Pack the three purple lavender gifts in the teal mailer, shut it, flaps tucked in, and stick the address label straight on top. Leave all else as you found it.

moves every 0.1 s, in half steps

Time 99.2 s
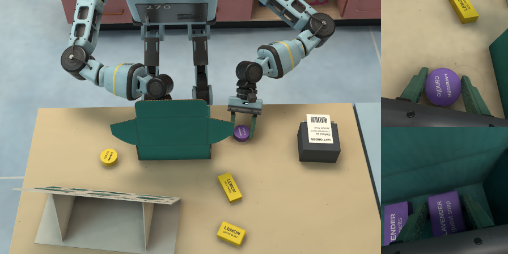C555 R476850474501580440400500499061e405812539 L540849487488570430401500517054e610808570

R501474503 L500474504
R499446506 L499446511
R500420509 L486420511502498501500
R498404510500498500500 L467414509504498502500e488472468
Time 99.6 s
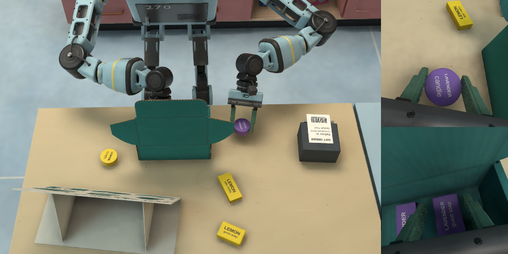C555 R476840476501580440400500498061e404808537 L540839489488571430401500516054e611805569

R486398511500492500500 L440422501505498504500e464474444
R469406510502482501473 L415440494506496507500
R455430508502472501500 L402454488508496506500
R447452506501466503500 L399464485506496505500
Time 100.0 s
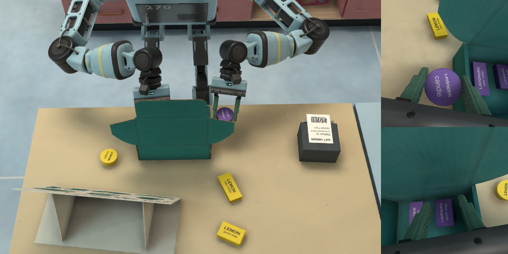C555 R470820478508580441401500485038e396799536 L523825488487573433401495514054e599802555

R443466505501464503500 L396470483505494504500
R443476505502464501500 L397476484501494503500
R440480506502464501500 L396484481498492499500e400486445
R440480506501464503500 L397492479497490497500
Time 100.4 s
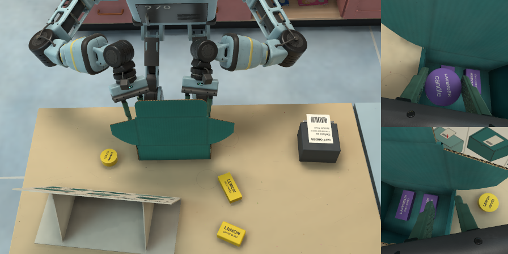C555 R458814479523581446409498459034e380796542 L500820484489574434401493508054e577800540

R441478504501464503500 L401496477494490493500
R443478505501464503500 L405502477493490492500
R447478505502464501500 L422502482493490492500
R451480502502464501500 L444500488494492495500e437478489
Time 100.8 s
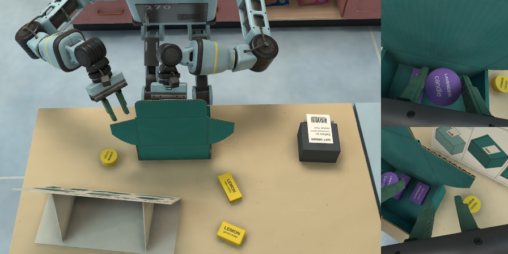C555 R445809480536582455424498435034e369794549 L480819479499572430400499501054e554798534

R456480500501462503500 L472500494
R461478500501462503500 L493500497
R468480498501464503500
R469482497501464503500
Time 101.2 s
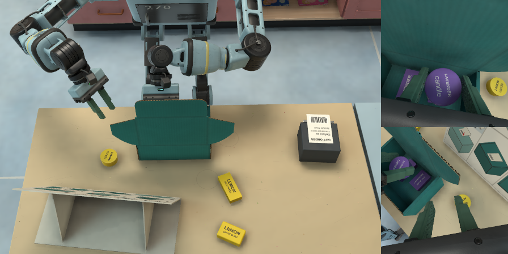C555 R436805480546583468445498416034e366792551 L476819478500571429400500499054e550796533

R469482497502464501500
R471480496502464501500
R477480492501464503500
R483480484501464503500
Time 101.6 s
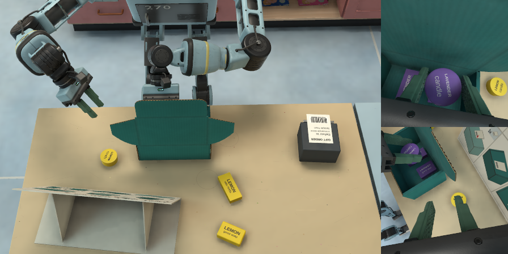C555 R430801479552583481468499405034e368789549 L476819478500571429400500499054e550796533

R497480468502464501500
R510478454502464501500
R519482454501472503500
R520486461499482502500
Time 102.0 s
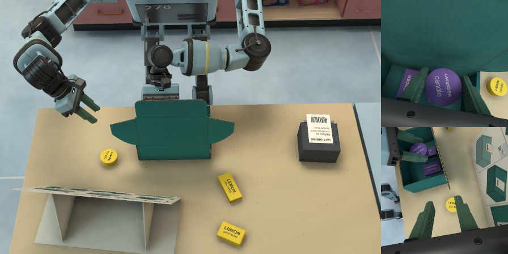C555 R431796470555584498496500400034e383781540 L476819478500571429400500499054e550796533

R513494477499490502500
R503498493
L499500502
hold
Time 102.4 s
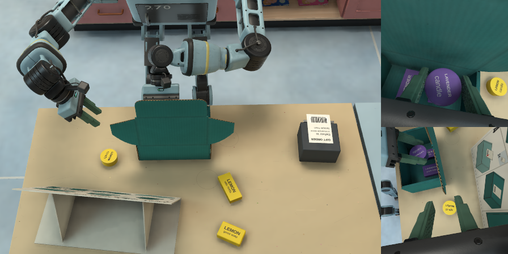C555 R433795467554584501501500400034e389777537 L476819478500571429400500499054e550796533

L501502498
L500516491
L500532487
L499550484
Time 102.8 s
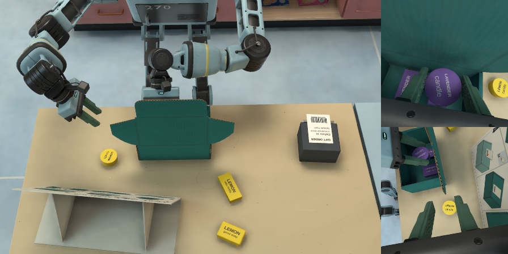C555 R433795467554584500501500400034e388777537 L476823476501571429400500499054e550797533

L498564481
L499566484
L500562491
L501548498
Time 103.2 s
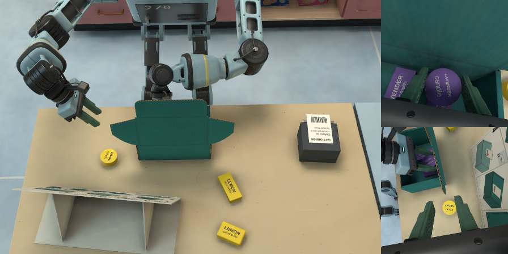C555 R433795467554584500501500400034e388778537 L476837473500571429400500499054e549804535

L500534500
L500522500
L499514502501500498513
hold
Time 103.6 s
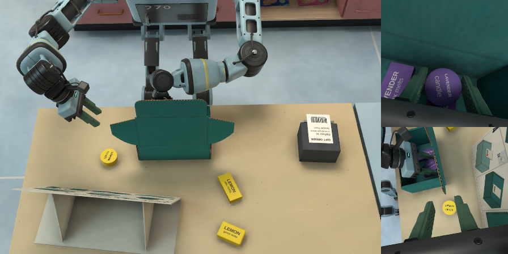C555 R433795467554584500501500400034e388777537 L476843473501571429400500499063e549807536

L500502500
hold
hold
hold
R500516500 L501476503
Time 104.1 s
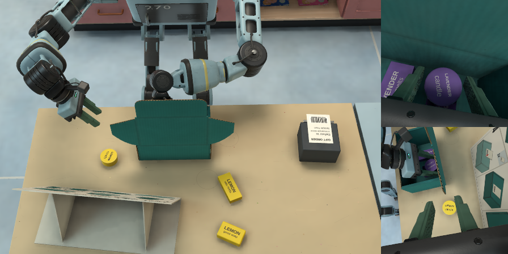C555 R433795467554584500501500400034e388777537 L476843473501571430400500499067e549807536

R500532500 L501448507
R498536499 L502422510500502500500
R500530500 L512412512500506500500
R500516500 L536416512501516498500e557454495
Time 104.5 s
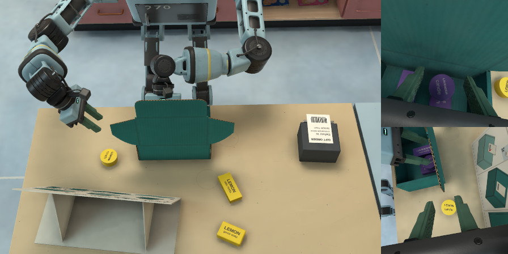C555 R433802467554584500501500400034e387782538 L478825476498571429400500503067e551800534

L561430510503526497467
L576450506503532497500
L583466505503534497500
L585476506503536497500
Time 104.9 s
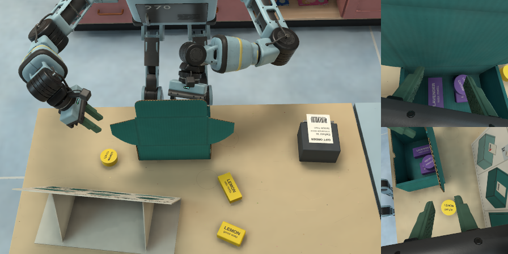C555 R433802467554584500501500400034e387782538 L495815477483573433404503527067e572794537

L585478506503536497500
L585480506503536497500
L585480506502536496500
L584478508502534496500e579484554
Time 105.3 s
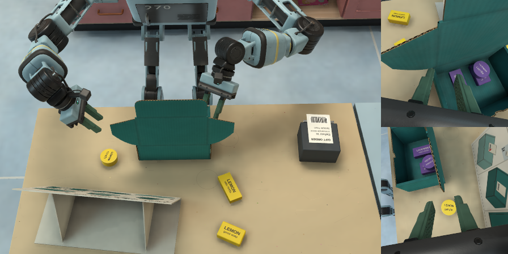C555 R433802467554584500501500400034e386782538 L514811479468574441415505552034e593792548

L584478508503534497500e565480550
L582478504503536497500
R500502500 L573482503504536495500
L563482498502536495500
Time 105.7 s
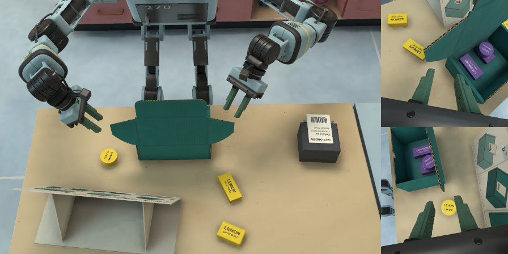C555 R433802467554584500501500400034e386782538 L531806480456577454432505573034e605789558

L547486493504536495500
L533490486504536495500
L520490480504536495500
L510492478504536495500
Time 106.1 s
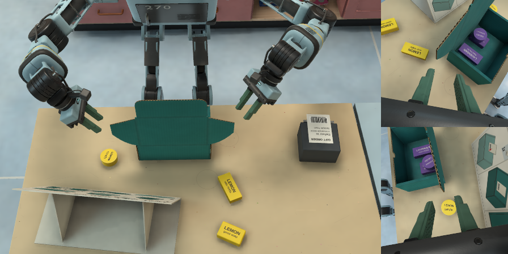C555 R433802467554584500501500400034e386782538 L538803477448580470455504589034e604787556

L503494475504536495500
L501494474504536495500
L501494474504536495500
L503494475504534495500
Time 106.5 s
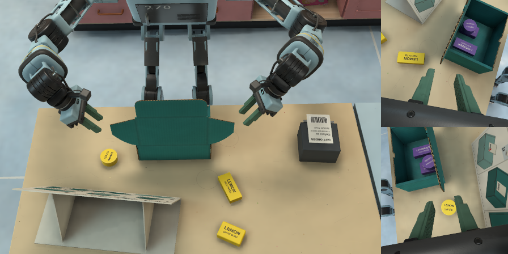C555 R433802467554584500501500400034e386782538 L538802471445582488481502598034e594784547

L503494475502532495500
L502496481502526496500
L501498487501518498500
L501498494501510498500
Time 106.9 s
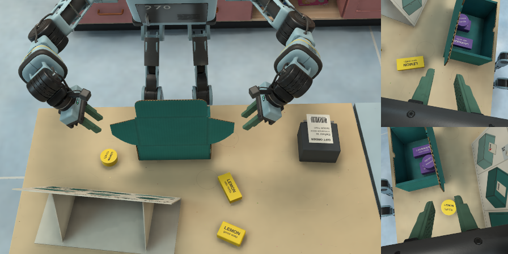C555 R433802467554584500501500400034e386782538 L539801467445584499499500600034e583779540

hold
hold
hold
R513512501 L490512498
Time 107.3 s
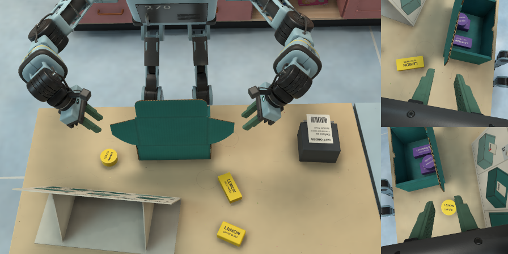C555 R433803467554584500501500400034e386782538 L539801467446584499499500600034e581779540

R524524500 L477524496500498500500
R529530498 L470532497
R531530499 L470534497
R528528502 L474528499
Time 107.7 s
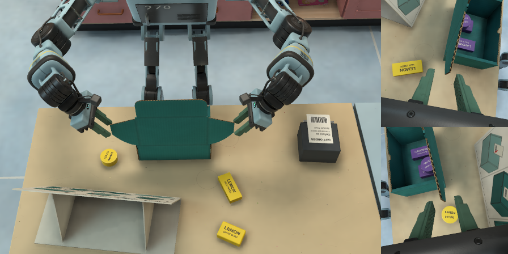C555 R440809467554584500501500400034e388786538 L532808467446584499499500600034e580782539

R524524500 L476524500
R520522500 L480520500
R517518501 L485518500
R509510500 L491510500
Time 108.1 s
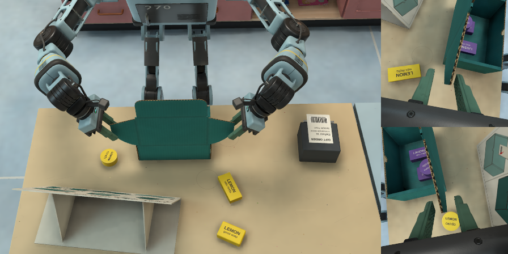C555 R444813467554584500501500400034e389789537 L528812467446584499499500600034e579785539

hold
R500500500 L500500500
R500500500501498498466 L501500498500498500466
hold
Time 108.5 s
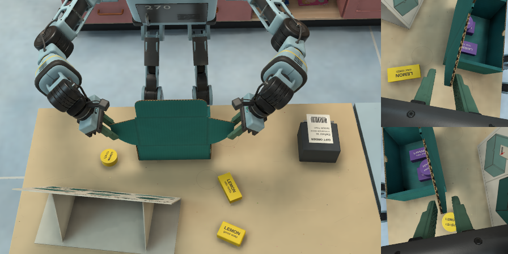C555 R444814467555584501502500400019e389789537 L528812466445584499498500600023e579785539

R500500500500500500500 L500500500
hold
hold
hold
R500500500500502500500
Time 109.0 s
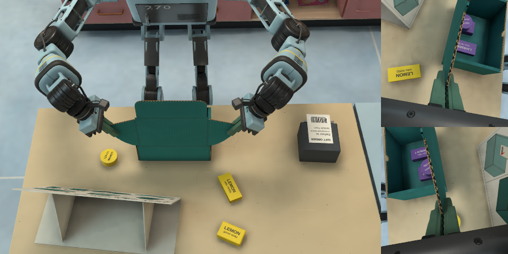C555 R444814467555584501501500400002e389789537 L528812466446584498498501600002e579786539

R502500505500510500500 L499500506502492501500
R502500510500518500500 L499500511502482501500
R503498517500526500500 L497500516500474500500
R504498520500532500500 L495500520502466501500
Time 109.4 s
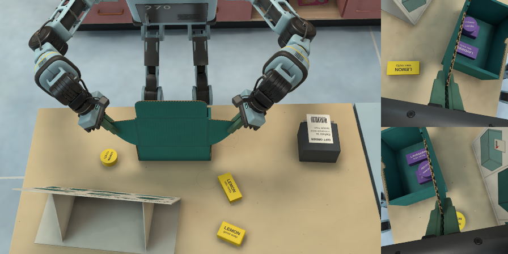C555 R444814470554584492485500401002e384792540 L528812469446584490482501598002e585788542

R505500522500536500500 L495500522502464501500
R508500521500536500500 L493500521502464501500
R509500519500536500500 L491500520503462499500e532496521
R511498520500536500500 L489500519503464499500
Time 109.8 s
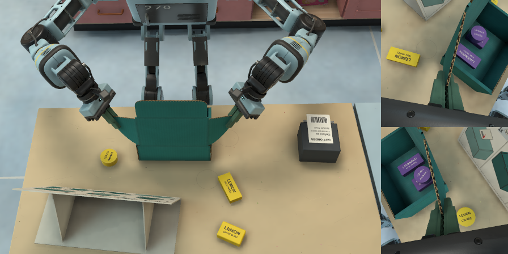C555 R445814474549584477458500409002e376795545 L526812474451584475455500589002e594789548

R511498518500536500500 L489500519503464499500
R514500517500536500500 L487500518502464501500
R514500517500536500500e488494508 L486500516500464500500
R515500516498536499500 L484500515500464500500
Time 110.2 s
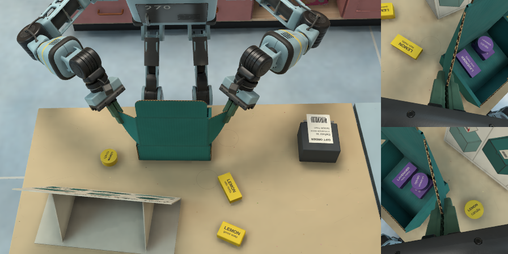C555 R448814479541584464434500425002e372795547 L524812477460583462432501573002e598788551

R518500515498536499500 L484500515500464500500
R519502515496536498500 L482502516498464499500
R519502515495534498500 L482502516497464501500
R519504515495534498500 L482504516496464500500
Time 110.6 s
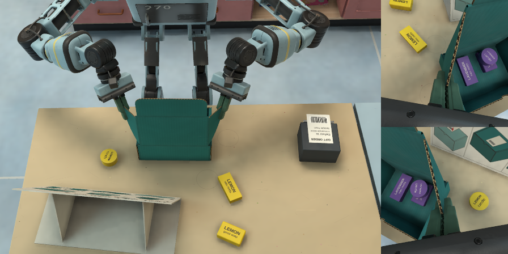C555 R451814482529582451415498447002e372795547 L520813481472582449414502550002e598787550

R520506514493534497500 L481504513495466502500
R520506514491534496500 L479506512493466501500
R522508514491534496500 L479508512490466502500
R522510514489532495500 L479510512489466504500
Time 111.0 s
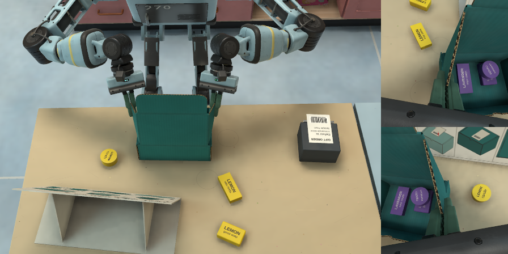C555 R455815485515577438404497472002e377797544 L516814484486577437403503525002e594789548

R523512513485532493500 L479512512488468503500
R521514512483530494500 L479514512485468504500
R520518514481526494500 L482518511482472505500
R518522513477522492500 L485520513479476503500
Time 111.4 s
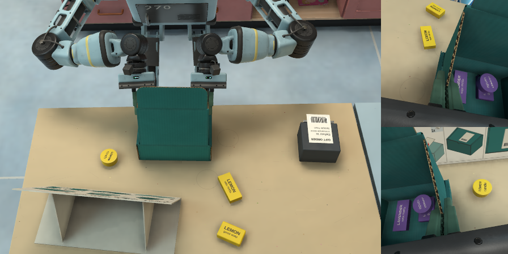C555 R459818488502566425400499496002e383801542 L512817487499566425400500501002e588793544

R514526513472516494500e508518502 L490526513472484503500e483524494
R509528515471508496500e497500503 L492528512471492500500e491524500
R506526511475502497500e490472498 L496524509475496497500e496516500
R503520508483498499500e491452491 L498520505482500496516e497504501
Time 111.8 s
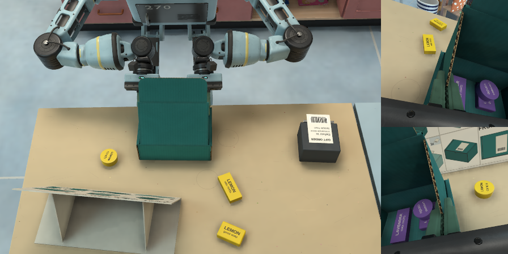C555 R460823491498548412400501503002e384801542 L511822490503548412400497495002e586798544

R502512505494498499500e494460493 L499512502
R501506503501498498500
L501500498
L499498502
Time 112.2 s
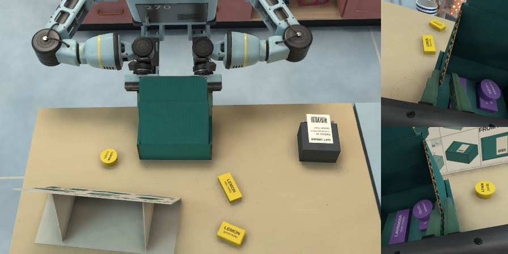C555 R460823491499546411400502502002e383796541 L511823490503547412400498496018e586798544

L499492522508500497500
L500484544517500497500
L496468557525506498500
L490454561530512501500
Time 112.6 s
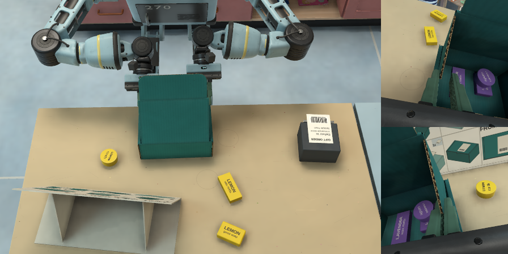C555 R461823491500546411400503501002e383796541 L510818500501559419400500499018e586795543

L478432549524518500500e495448491
L466414531516520499500e487438485
L459406517510522498500
L455404508507522499482
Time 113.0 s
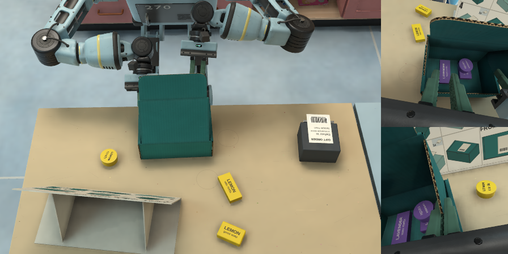C555 R461823491500546411400503501002e383796541 L504802506491567426401501512018e583783541

L453406496504522500500
L452410485504522502500
L452422465502522501500
L450432446502522501500
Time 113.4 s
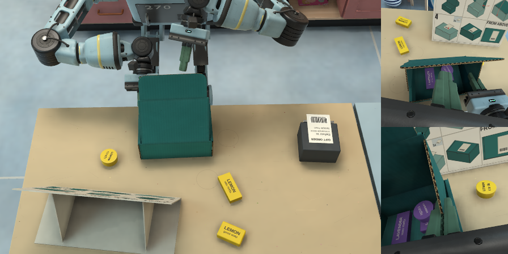C555 R461823491500546411400503501002e383796541 L492780501478569431405500531000e576773538

L452452436500520500500
L459474435497518501500
L475516449499512502500
L492552474
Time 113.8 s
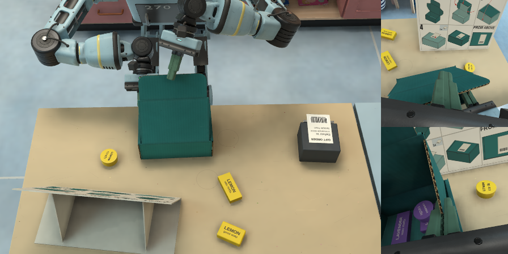C555 R461823491500546411400503501002e383796541 L484779489471570435409500541000e570772536

L500558509e514526502
L500550538
L500550544
L501562536
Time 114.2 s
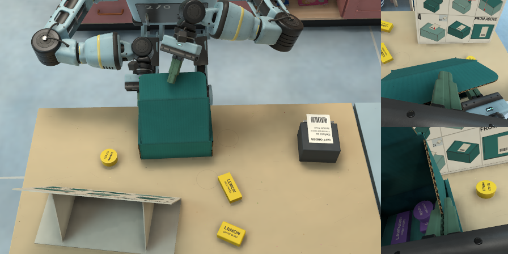C555 R461823491500545411400502501002e383796541 L484789496470569434409500541000e573777536

L502574521
L501580507
L502570496
L502556492
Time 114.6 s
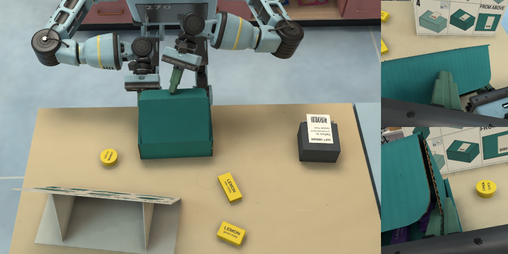C555 R461824492500546411400502501002e383796541 L484803497470569434409500541000e575786537

L501536494
hold
hold
hold
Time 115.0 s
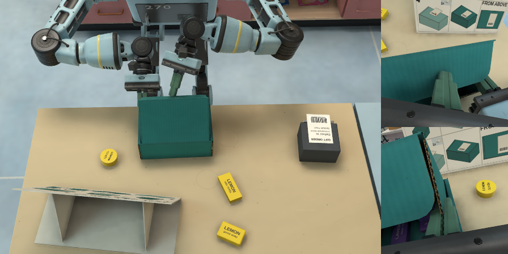C555 R461824492500546411400502501002e383796541 L484805497470569434409500541000e575788537

R499502497502502501516
hold
hold
hold
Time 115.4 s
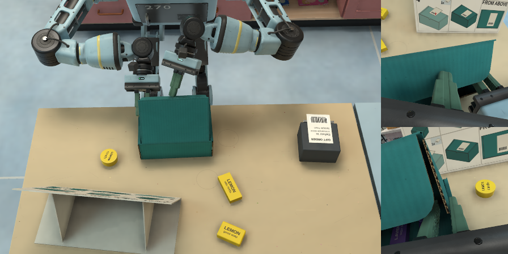C555 R461824491499547412400502502018e383796541 L484805497470569434409500541000e575788537

R499496511505498502500
R500490533513496501500
R497488549522496501500
R493494554530494503500
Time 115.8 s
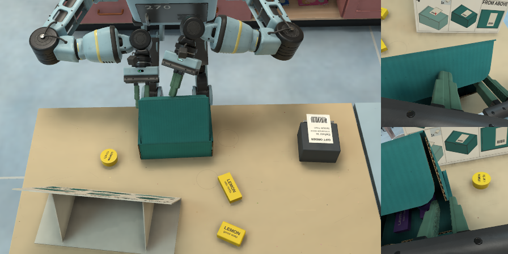C555 R460822499501557418400501499018e382794541 L484805497470569434409500541000e575788537

R485494542531490503500
R475486521528482502500
R468476503523474502500
R463470490519468502500
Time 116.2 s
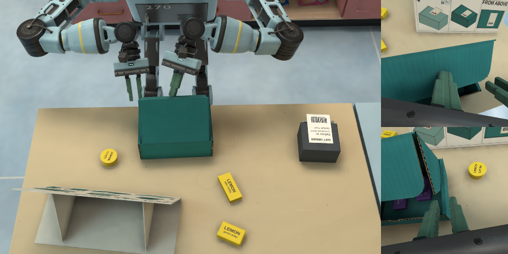C555 R454818503511572432401500483018e373789546 L484805497470569434409500541000e575788537

R468464479514466502482
R479456469510466502500
R494446460505466502500
R507438451502464501500e497468501
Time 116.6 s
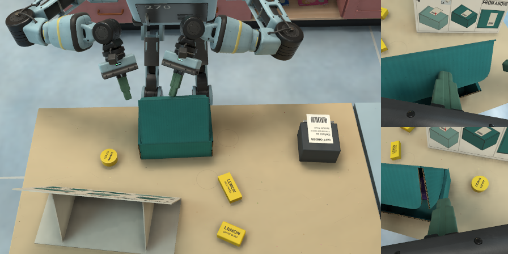C555 R451808496527577442409500458000e365784552 L484805497470569434409500541000e575788537

R518438447500464500500e511472490
R528442444500462500500e524476480
R545458446500464500500
R565480448498466499500
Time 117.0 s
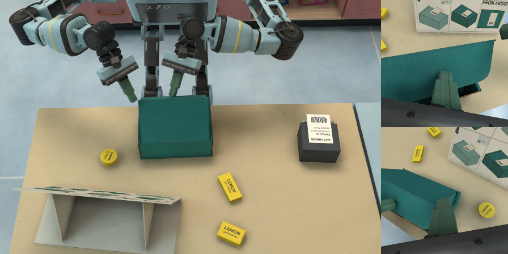C555 R457797485540577451423500437000e370778547 L484805497470569434409500541000e575788537

R582500454496468498500
R592512458495470496500
R592520467495474496500
R583524476495478498500
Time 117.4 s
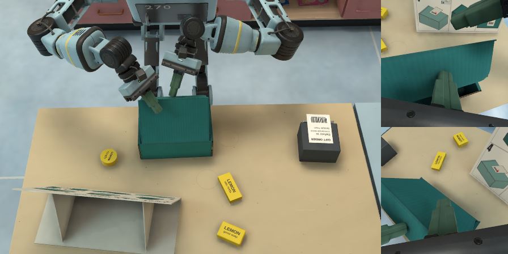C555 R479800476554575461441500419000e386781538 L484806497470569434409500541000e575788537

R561526497496484498500 L502506501
R529528524499492497500 L502508505500498500500
R505524537 L503514512
R497522536 L504520520501496498500
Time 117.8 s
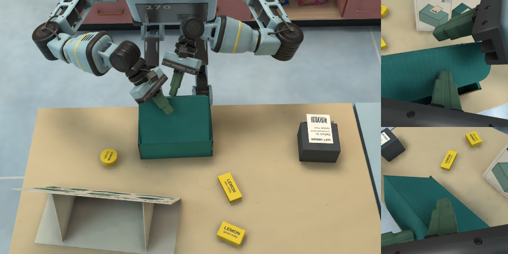C555 R485805481557574464446500416000e389784537 L484807499471569434409500540000e575789538

R498522532 L506528520501496498500
R501520527 L504534515
R500520524 L505540509
R499520522 L504542502e505516504
